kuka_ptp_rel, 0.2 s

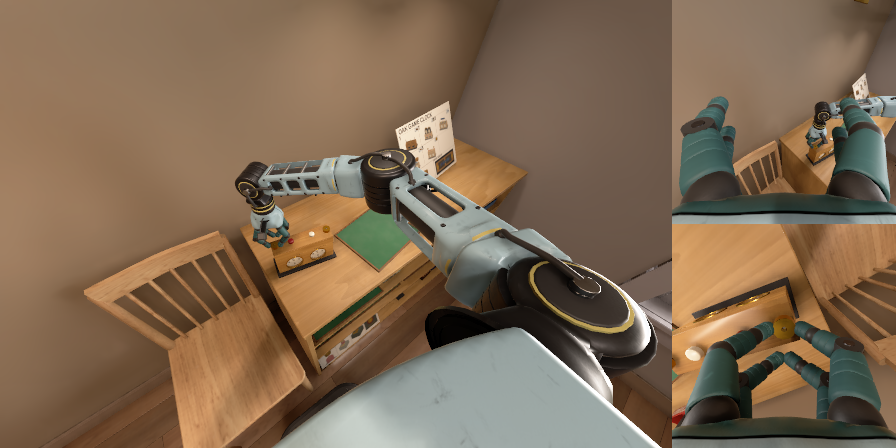R joints 82 19 -99 62 -92 77 162, 570 -118 131, 0 0 -100, 47 88 0, 18, tips 18 -17 131, 19 18 131, -19 7 127, -19 -7 128. L joints 25 55 21 141 -98 66 -75, 436 198 561, 79 -60 -14, -61 -79 -1, 112, tips 19 66 131, 19 -66 131, -19 -66 131, -19 66 131. Torso joints 775. Base. Head -33 48. Camera 119 -42 673, 55 -37 -75, -55 -83 0

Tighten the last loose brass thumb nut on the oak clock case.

R: PTP_REL {A1 0.07, A2 -0.74, A3 0.12, A4 -0.71, A5 0.12, A6 0.11, A7 -12.71}
R: GRIP(16.1)
R: SET_thumb({thumb_x 0.0, thumb_y -7.1, thumb_z 2.0})
R: SET_index({index_x 0.0, index_y 12.0, index_z 4.0})
R: SET_middle({middle_x 0.0, middle_y 3.0, middle_z 1.0})
R: SET_ring({ring_x 0.0, ring_y -3.8, ring_z 1.1})
L: PTP_REL {A1 -0.05, A2 -0.03, A3 0.11, A4 0.04, A5 0.04, A6 0.05, A7 -0.01}
